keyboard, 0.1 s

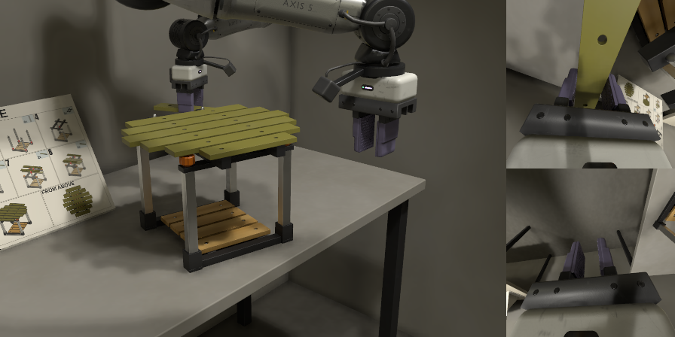R 173 257 797, 1 100 -1, -73 1 68, 24. L -158 347 1396, -2 100 -3, -35 -3 -94, 41. Base. Camera 1317, 0 35 94, 100 1 0

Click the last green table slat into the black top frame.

L> a2 r15 s14 k1 q7 x9
